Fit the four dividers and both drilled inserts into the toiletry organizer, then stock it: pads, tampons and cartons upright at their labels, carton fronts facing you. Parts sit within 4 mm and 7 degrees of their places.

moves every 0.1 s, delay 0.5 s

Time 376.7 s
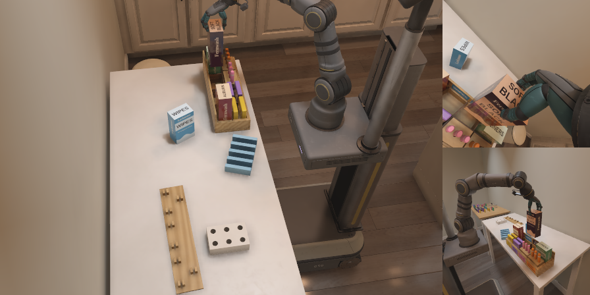C549 R499758623499600500401499486047t514508604i518567605m504567605e585716582

hold
hold
R500512500
R500526501500499501500
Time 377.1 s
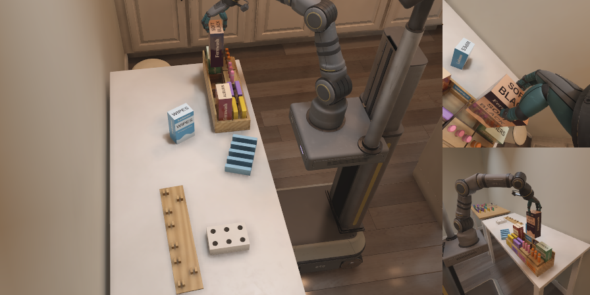C549 R498758624499600500401499486047t514508604i518567605m503567605e585716582

R501540501
R501547501499499501500
R501547501499499500500
R500543501
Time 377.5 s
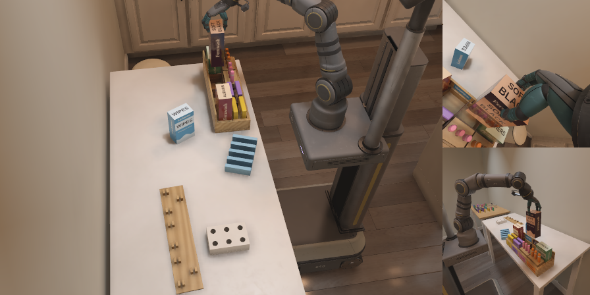C549 R498759624499600500401499486047t513508604i518567605m503567605e585716582

R500534501
R500525501500499500500
R501515500
R500507500
